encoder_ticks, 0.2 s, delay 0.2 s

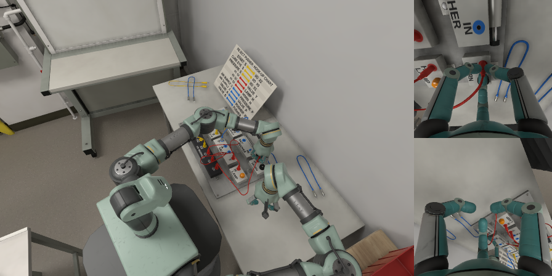R joints 96 30 -86 115 -121 115 127, 428 -99 159, 0 0 -100, -17 99 0, 29, tips 0 -22 132, 20 11 132, -19 11 132. L joints 89 13 -96 61 -121 102 31, 615 83 59, 0 1 -100, 97 25 1, 7, tips 0 12 145, 10 -6 144, -9 -6 144. Torso joints 326. Base. Camera 70 -219 1044, 33 46 -82, 81 -58 0
3137,2389,1069,3351,672,3359,3493,29,0,-22,132,20,11,132,-19,11,132,3055,2190,958,2740,675,3204,2403,7,0,12,145,10,-6,144,-9,-6,144,326,0,0,2048

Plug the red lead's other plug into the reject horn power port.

3138,2389,1071,3355,672,3360,3496,29,0,-23,132,20,11,132,-19,11,132,3054,2192,958,2745,675,3203,2406,16,0,17,145,14,-9,145,-14,-8,144,326,0,0,2048
